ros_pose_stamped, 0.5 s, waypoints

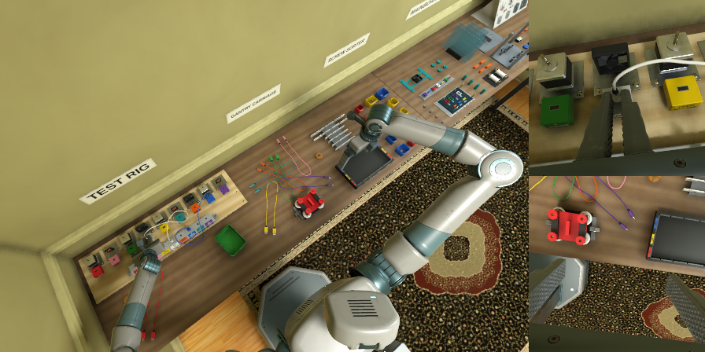R 437 -460 404, 0 0 -100, 0 -100 0, 128. L 762 438 56, 69 1 -73, 0 -100 -2, 11. Base. Camera 245 124 1353, 32 -24 -92, -59 -81 0
right_pose: {position: {x: 0.4369, y: -0.4601, z: 0.4036}, orientation: {x: -1.000, y: -0.001, z: 0.001, w: 0.000}}
right_gripper: {position: 0.1280}
left_pose: {position: {x: 0.7624, y: 0.4384, z: 0.0561}, orientation: {x: -0.929, y: 0.005, z: -0.370, w: 0.009}}
left_gripper: {position: 0.0109}
base: {forward: 0.0000, left: 0.0000, turn_left: 0.000}

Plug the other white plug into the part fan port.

right_pose: {position: {x: 0.4390, y: -0.4594, z: 0.4032}, orientation: {x: -1.000, y: -0.001, z: 0.002, w: 0.000}}
left_pose: {position: {x: 0.7628, y: 0.4379, z: 0.0537}, orientation: {x: -0.933, y: 0.005, z: -0.360, w: 0.008}}
left_gripper: {position: 0.0000}
base: {forward: 0.0000, left: -0.0001, turn_left: 0.000}
